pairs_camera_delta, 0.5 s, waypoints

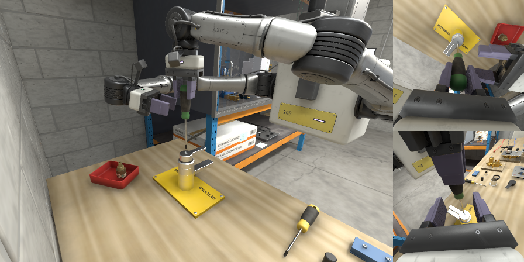R -85 -76 562, 95 29 -10, -20 35 -91, 56. L -33 -108 536, -2 93 37, -93 -15 32, 28. Base. Camera 426, 2 -93 -36

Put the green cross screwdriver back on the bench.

R: position x=+46 y=-1 z=-11 rotation rx=-1.9 ry=+3.3 rz=-8.6 | L: position x=+0 y=-2 z=-1 rotation rx=+0.2 ry=-8.4 rz=-3.2 grip=-28 | base forward=+0 left=+0 turn_left=+0.0
